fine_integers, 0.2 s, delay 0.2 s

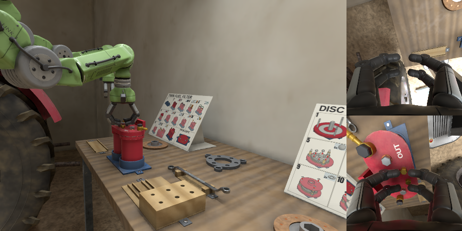R 460 33 958, 4 13 -99, -96 28 0, 14, tips 19 -15 131, 18 15 131, -18 14 131, -18 -15 131. L 529 458 1032, 0 0 -100, -24 -97 0, 15, tips 19 15 131, 18 -16 131, -18 -15 131, -18 16 131. Base. Camera 195 -734 1109, 54 83 -14, 84 -54 2
45994,3289,95780,-18161,24254,1264,1413,1881,-1489,13097,1842,1525,13129,-1842,1433,13103,-1842,-1501,13065,52868,45810,103204,31155,-3737,-60,1504,1865,1549,13070,1842,-1555,13098,-1842,-1540,13058,-1842,1566,13083,0,0,0

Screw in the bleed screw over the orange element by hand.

44512,2868,95723,-27751,13334,1910,1395,1883,-1482,13096,1842,1533,13121,-1842,1440,13096,-1842,-1431,13111,52876,45825,103190,31154,-3737,-63,1511,1865,1589,13070,1842,-1557,13091,-1842,-1469,13062,-1842,1575,13076,-3,-7,0
